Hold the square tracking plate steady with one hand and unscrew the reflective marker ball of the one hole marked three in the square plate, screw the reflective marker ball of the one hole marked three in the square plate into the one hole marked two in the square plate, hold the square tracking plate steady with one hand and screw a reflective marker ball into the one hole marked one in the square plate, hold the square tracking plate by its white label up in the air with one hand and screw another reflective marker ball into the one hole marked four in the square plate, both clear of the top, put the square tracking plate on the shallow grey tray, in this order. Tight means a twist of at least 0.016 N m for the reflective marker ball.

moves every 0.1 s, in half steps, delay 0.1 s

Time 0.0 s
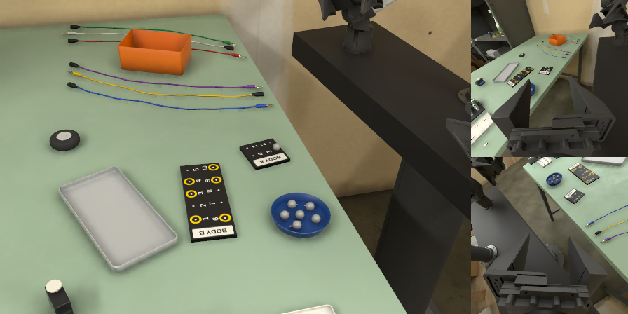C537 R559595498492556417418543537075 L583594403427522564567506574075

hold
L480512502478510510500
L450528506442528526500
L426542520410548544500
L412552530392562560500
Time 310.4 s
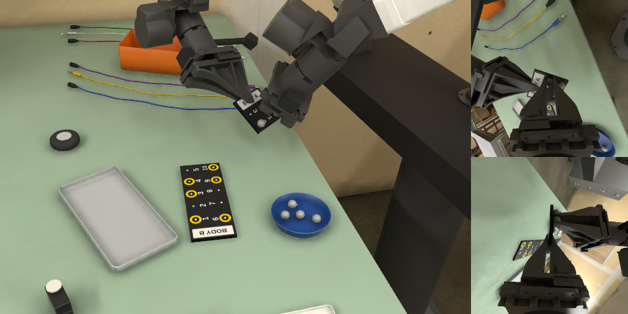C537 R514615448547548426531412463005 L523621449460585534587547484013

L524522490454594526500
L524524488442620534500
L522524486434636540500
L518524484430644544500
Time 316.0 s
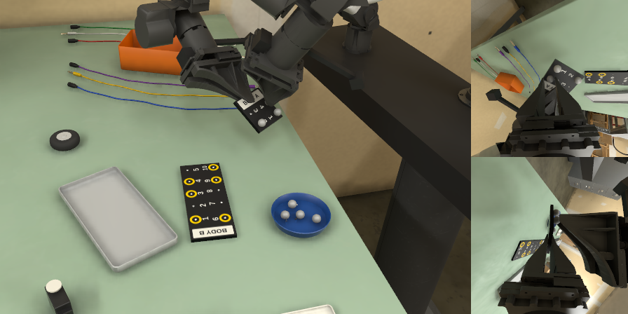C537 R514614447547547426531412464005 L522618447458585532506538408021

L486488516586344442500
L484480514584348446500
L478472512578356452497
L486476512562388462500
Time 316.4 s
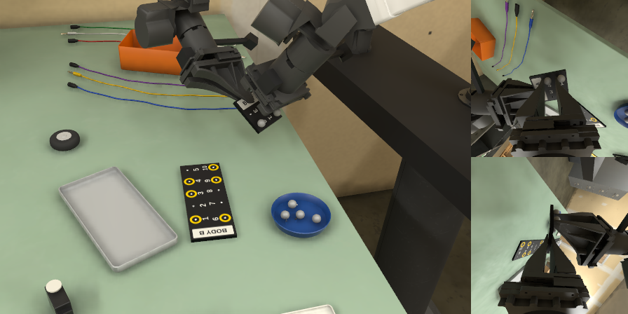C537 R514615447547547426531412464005 L523621448460586532570552451018

L494484508542422474497
L498492506526452484500
L500500506514476492497
L502504504498508500500
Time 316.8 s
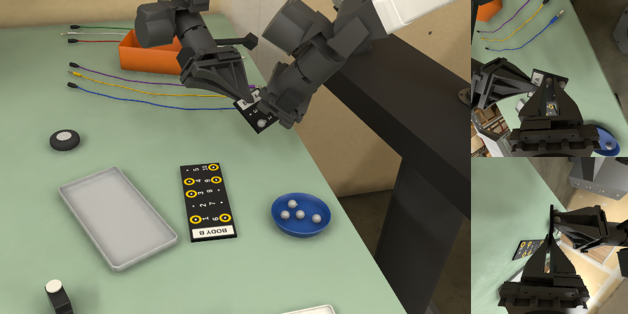C537 R514615448547548426532412464005 L522621448459585533586548483013

L508510502486534506497
L508510502482538508500
L508512502
L508512502490522502500
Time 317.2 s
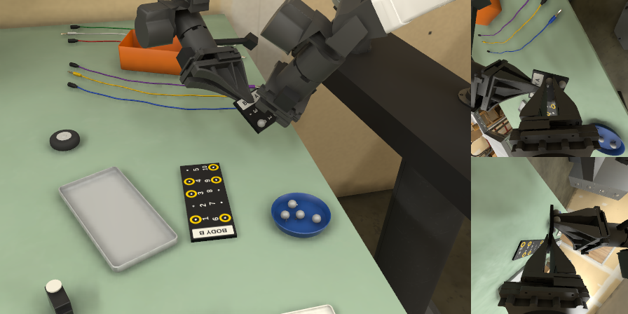C537 R514615448547548426531412464005 L522621449460586533582549471013

hold
L508514500492516498500
L516518496476550508500
L522522492458586520500
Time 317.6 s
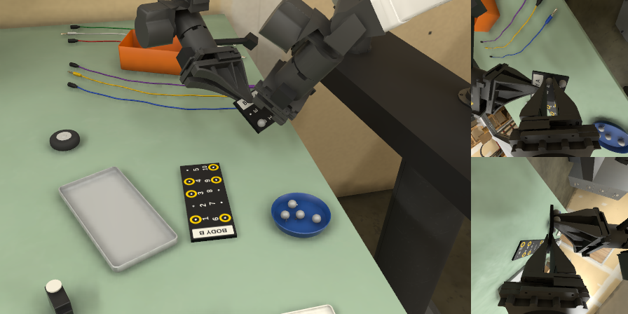C537 R514615448547547426531412464005 L522621449460586533578551464013

L518520494452598526500
L512516498454592526500
L510516500464568518500
L510516502476546510500
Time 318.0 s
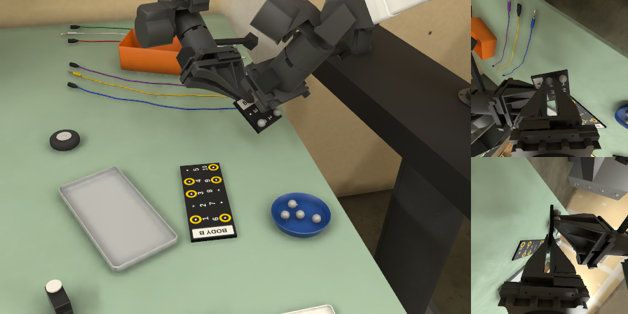C537 R514615447547547426531412464005 L522621448460586532552550430013

hold
L512518502
hold
L510518502494510496508
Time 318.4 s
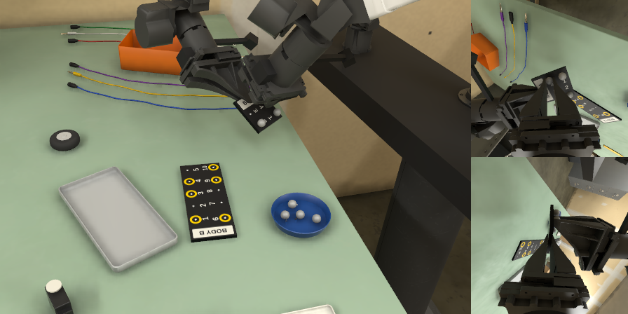C537 R514615448547547426531412464005 L522621448460586532543548424013

hold
hold
hold
hold
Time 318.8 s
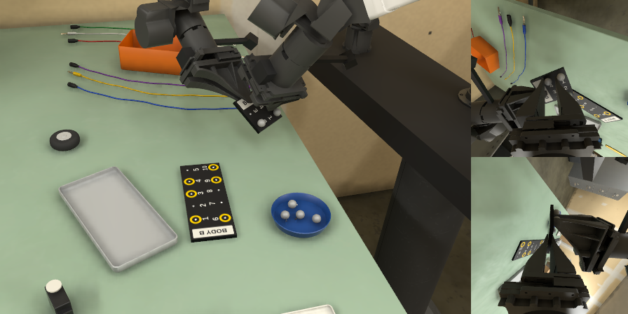C537 R514615447547547426531412464005 L523621448461586531542547422021

hold
R498478498 L520492492498502494500
R496480498496502502500 L532472482500502494500
L536456476500504496500
L538442476500510504500
L520436480502522522500
R496476496494502502500 L494440486500536544540
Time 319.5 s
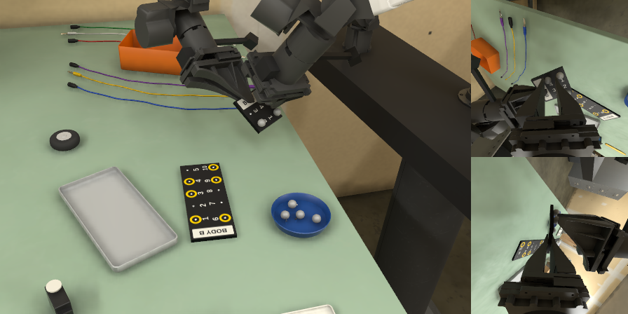C537 R514615448547547426531412464005 L525617446461586532541547422021

R488460490478502504500 L476450488496554568540
R480442484460504506500 L466456488490568586539
R478434484454506506500 L464458486484574598500
R482434490458506506500 L462452482478574606500
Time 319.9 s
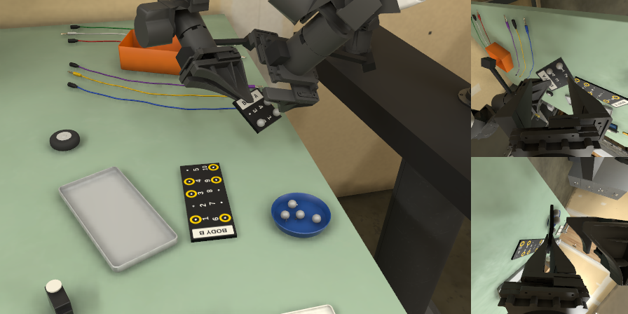C537 R513614447547544423532411468005 L526614443449577539513552415075

R486438492 L460444482474572612500
L462440484470568616500
L464438484466564618500
L468436484462558618500
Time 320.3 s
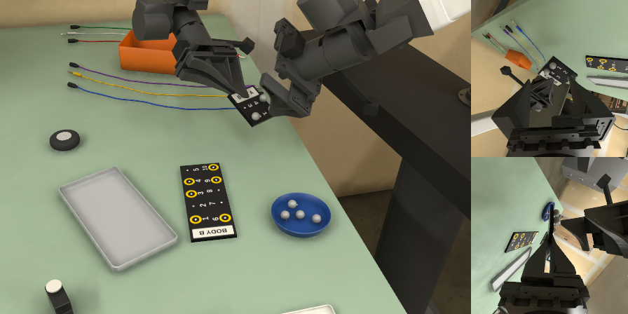C537 R511611446544536418533408477005 L524612440435557550467537413075

R500462498 L472438484460552618500
L476444484458546612500
L480468486464538594500
L482494492470528572500
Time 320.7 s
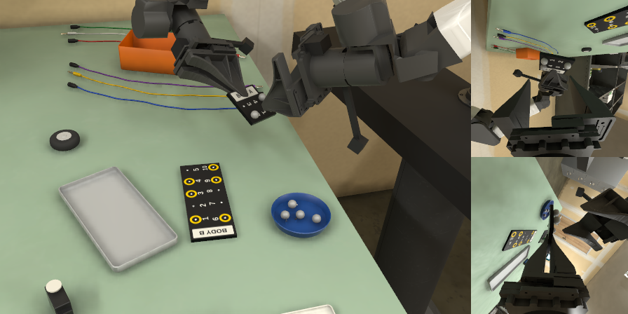C537 R511610446544536418533408478005 L523611437426534558437498422075

L482510504482520546500
L484528514492512522500
L492530516496508506500
L498520514
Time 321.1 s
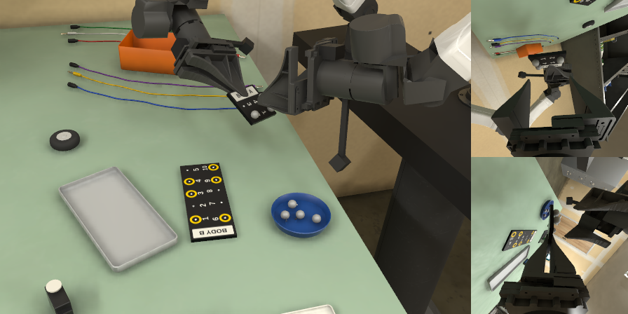C537 R511610446544536418533408478005 L521613437425526561434482427075

L500508510
hold
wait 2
L496514504504502504500
L490524500508500504500
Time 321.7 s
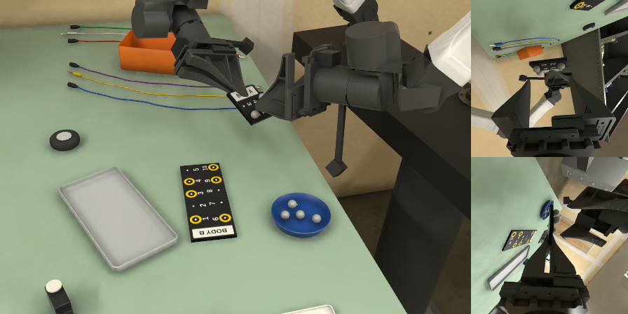C537 R511610446544536418533408478005 L521614437426526561434482427075

L488538498510498504500
L490546500510498500500
L490538506
L486522510506500502500
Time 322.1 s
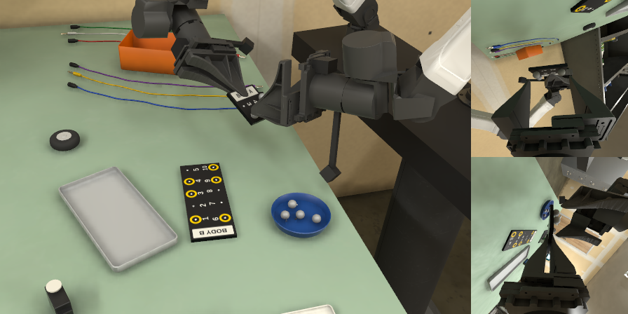C537 R511610446544536418533408478005 L519619437425524561435483426075

L486508510
hold
hold
hold
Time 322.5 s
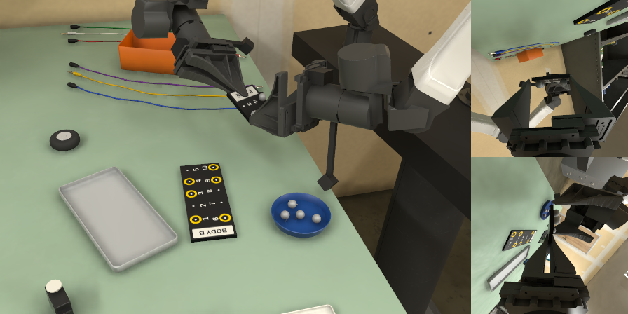C537 R511610446544536418533408478005 L518621438425524561435484426075

L488494504502500504492
hold
L492496506502500502492
hold
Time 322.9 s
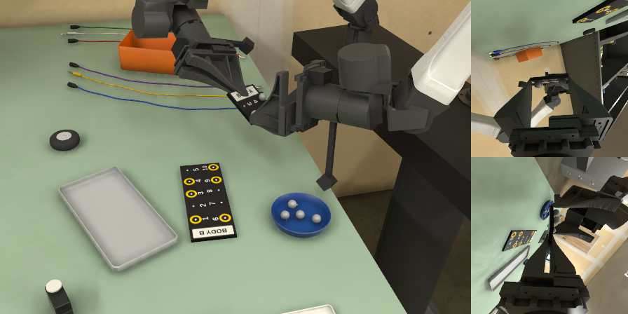C537 R511610446544536418533408478005 L518621438424523561435484426069

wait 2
R500464498488502500525
hold
R500464498
hold
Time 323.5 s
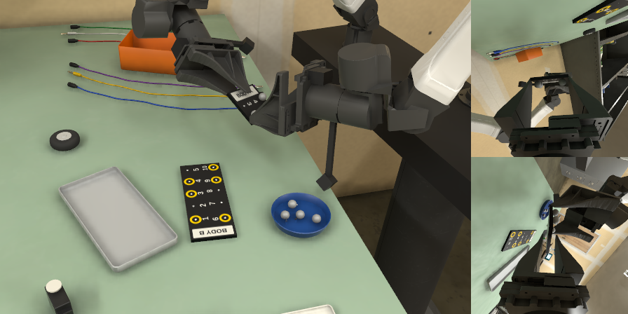C537 R511610446544534417532408479030 L518621438424523561435484426069

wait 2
R500472502494500502500
hold
R500472502
hold
R498480512498500502500
R494496530504498500500 L494500504
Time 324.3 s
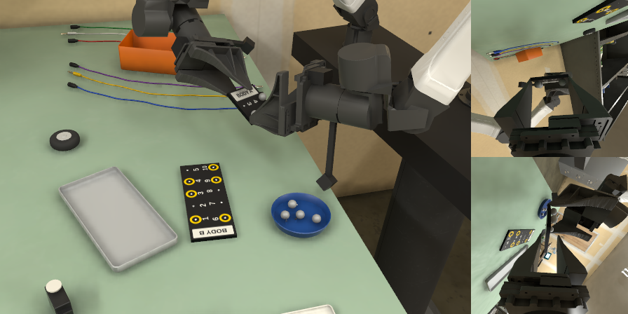C537 R511609446544533417532407480030 L518621438424523561435484426069

R488498548506498498500 L496500504502500500500
R480492560506498500500
R474496560506498500510 L486502482502486488500
R474504552506500498500 L470506440504460466500
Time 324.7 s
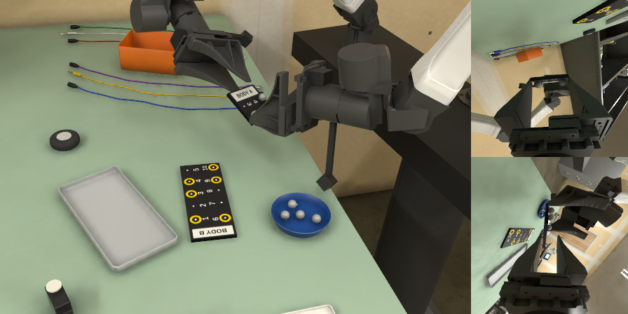C537 R507606451543534417534408480040 L518622438424524561435485425069

R480508538506500498500 L450510404504436448500
R490512524 L431506380504420440500
L421498366502412444500
L425502368500414448500
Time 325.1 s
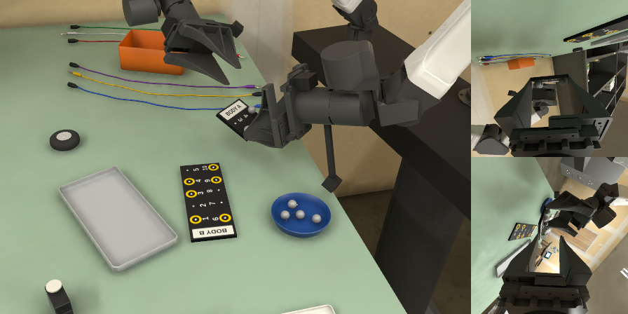C537 R505605455543535416533408479040 L511624428419539544452497413069

R498516504504498500500 L435516376500416450500
R498518504 L442540384498420450500
L452552390498424452500
L458552396496428458500
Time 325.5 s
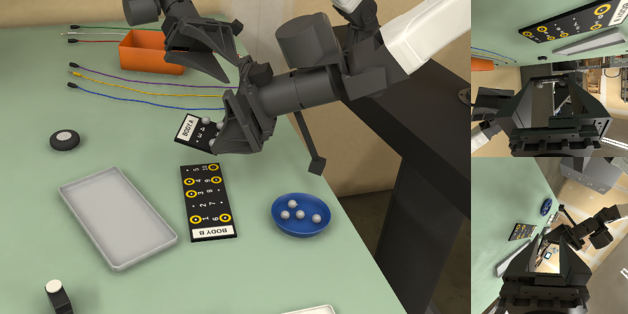C537 R505605456543534417533408479040 L497620412416553514486503401069

L460544402494434464500
L460534410494438470500
L462530418494446476500
L466530428494452480500
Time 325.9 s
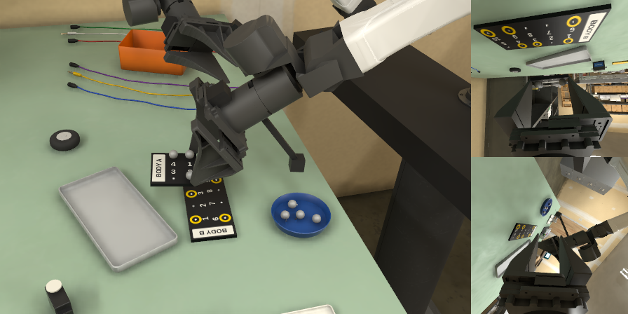C537 R505605456543534417534408479040 L488624400424564490514502401069

L472530436494458484500
L478530446494464486500
L482526454494470488500
L486522462494474492500
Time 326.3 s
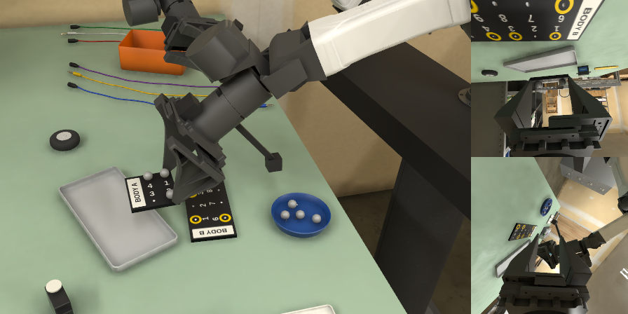C537 R505605456543534417534408479040 L482627392432569475532498405069

L486516468
L490514472496482496500
L488510474
L488508478498488500500
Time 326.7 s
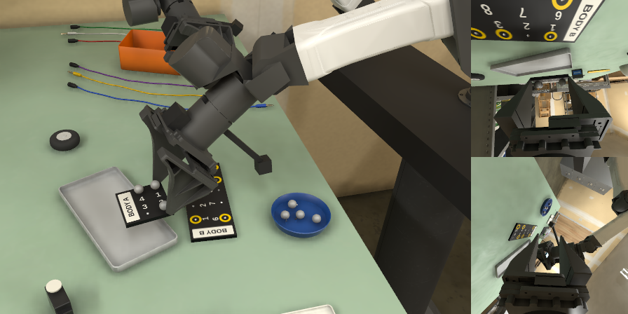C537 R505605456543535417534408479040 L480629390435570470538496408069

L490504480
L492504482498492502500
L492504486
hold
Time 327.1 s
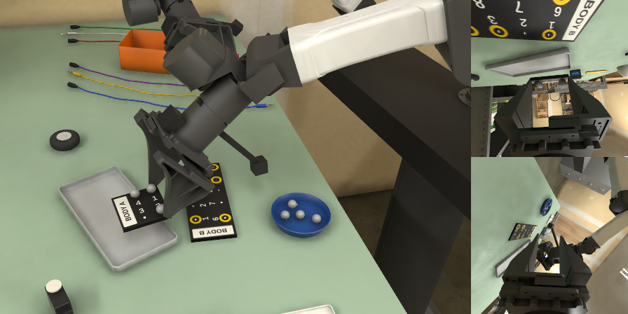C537 R505605456543535417534408479040 L479629389435570469539496408069

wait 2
L484506486498494506500
L476510484496492508500
L470516482496492510500
L468518480
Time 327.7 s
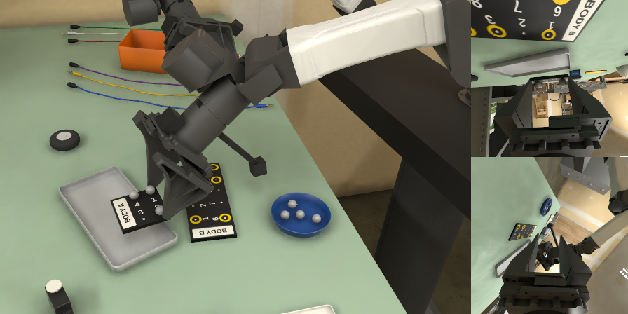C537 R505605456543535417534408479040 L478630389435569468540495408069

L470516482496492512500
L472508484
L474500484
hold
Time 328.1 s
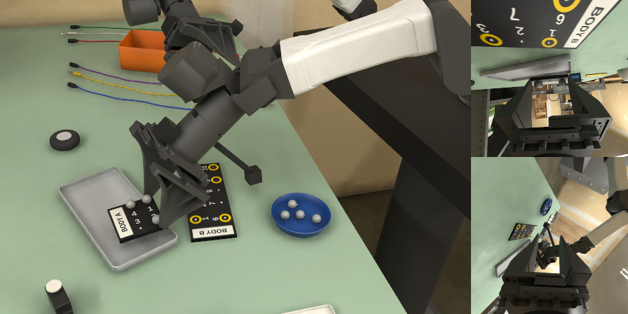C537 R505605456543535417534408479040 L477633388435569467541494409069

L478494486498494510500
hold
hold
hold
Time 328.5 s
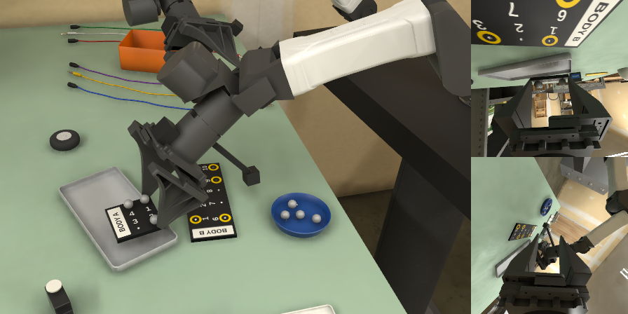C537 R505605456543535417534408479040 L476633388435568467541495409069

hold
L482508488
L480518488
L478530488
L478538488
L478536488
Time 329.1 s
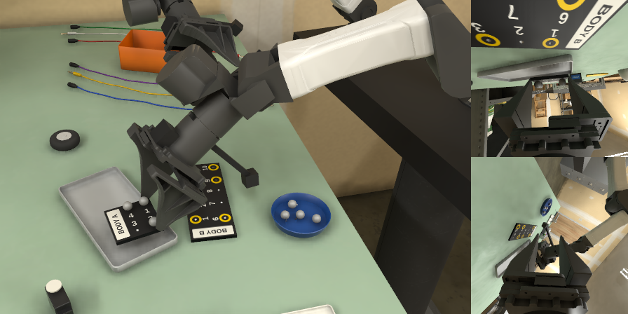C537 R505605456543535417534408479040 L476635388435568467541495409069

L478532488
L478520488
L478512488
hold
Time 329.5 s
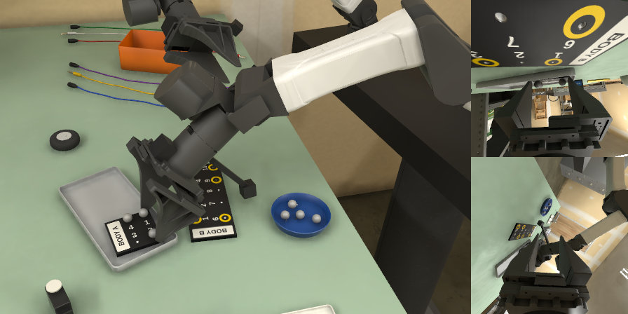C537 R505605456543535417534408479040 L475640388435568466541494409069

L484508488
hold
hold
L488506488500494506510
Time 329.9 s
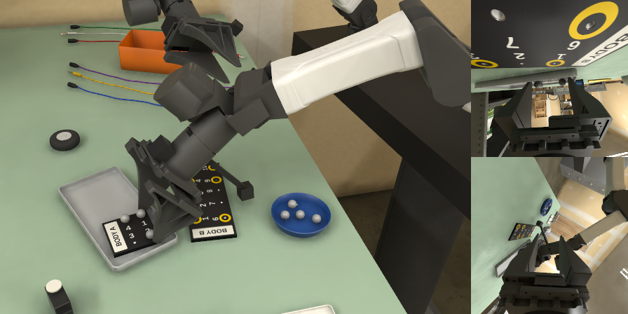C537 R505605456543535417534408479040 L474640388434568466541495409069

hold
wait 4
L500474494498500502500
L510444500498502498500
L524428508496502496500
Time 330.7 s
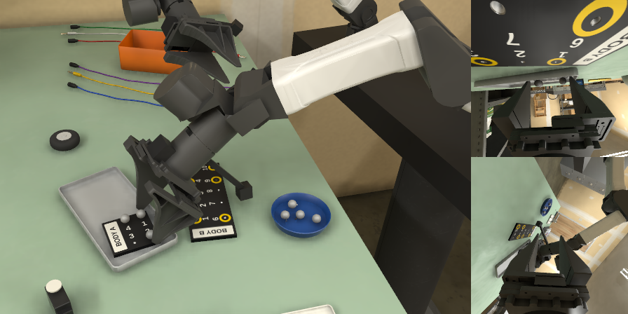C537 R505605456543535417534408479040 L474640388434567466542496409075

L538412518496502494500
L546386524
L554376528498498498500
L550386528
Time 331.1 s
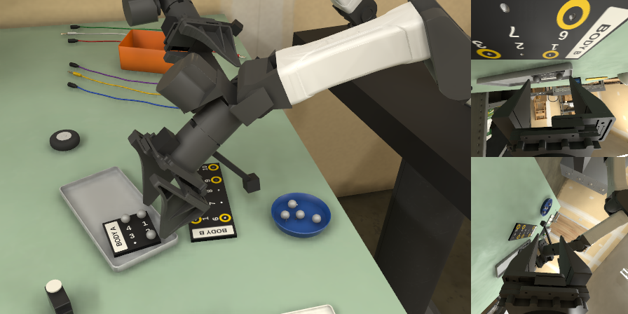C537 R505605456543535417534408479040 L478632390435569467541494409075

L542406524500498500500
L532432514
L526460506500496500500
hold
